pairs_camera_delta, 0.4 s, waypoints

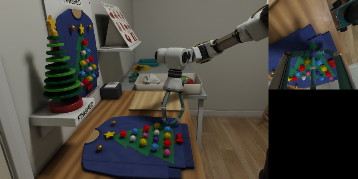R 149 148 861, -12 99 13, 35 16 -92, 17, tips 0 -14 198, 12 9 198, -13 8 198. Base. Camera 1281, -6 -94 -32

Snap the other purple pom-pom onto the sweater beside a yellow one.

position x=+0 y=-4 z=-2 rotation rx=+0.3 ry=+0.2 rz=-0.3 grip=-15 thumb thumb_x=+0 thumb_y=+17 thumb_z=-6 index index_x=-19 index_y=-13 index_z=-7 middle middle_x=+22 middle_y=-13 middle_z=-9 | base forward=+0 left=+0 turn_left=+0.0
